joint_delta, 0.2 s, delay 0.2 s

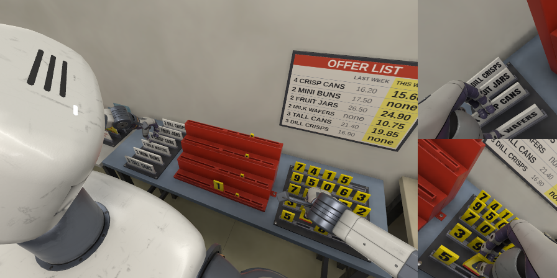R joints 68 75 -96 128 -152 55 -105, 462 -293 908, 4 0 -100, 100 -1 4, 2, tips 15 38 125, 23 55 126, 6 55 126, -10 40 62, -21 39 56. L joints 78 73 -101 98 55 -36 44, 572 412 905, 3 0 -100, -100 1 -3, 25, tips 15 -27 124, 24 -68 125, 6 -67 125, -10 -40 66, -21 -39 60. Torso joints 744. Base. Camera 25 -206 1571, 64 37 -67, 44 -90 -8

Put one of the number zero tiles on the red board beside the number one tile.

R549410503538529621548498t501508497i499497499m500497498r500501498l500501498 L500500500499502501498501t500500500i500501500m500500500r500500500l500500501
